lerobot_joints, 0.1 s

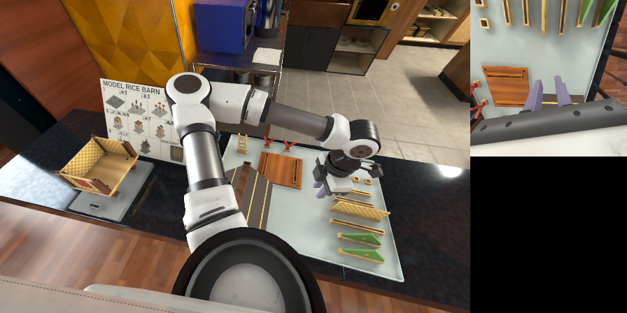R joints -31 101 91 131 82 83 -18, 540 -207 147, 0 1 -100, -99 -16 0, 24. Torso joints 665. Base. Head 8 52. Camera 244 10 649, 61 9 -79, 14 -99 0
{"j1.pos": -30.8, "j2.pos": 101.2, "j3.pos": 90.7, "j4.pos": 130.5, "j5.pos": 82.0, "j6.pos": 82.5, "j7.pos": -18.1, "grip.pos": 22, "t1.pos": 664.7, "forward.pos": 0.0, "left.pos": 0.0, "turn_left.pos": 0.0, "pan.pos": 8.0, "tilt.pos": 52.1}

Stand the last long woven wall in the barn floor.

{"j1.pos": -21.2, "j2.pos": 99.2, "j3.pos": 92.9, "j4.pos": 124.9, "j5.pos": 84.3, "j6.pos": 82.2, "j7.pos": -16.9, "grip.pos": 22, "t1.pos": 665.3, "forward.pos": -0.2, "left.pos": 0.2, "turn_left.pos": 0.0, "pan.pos": 8.0, "tilt.pos": 52.1}
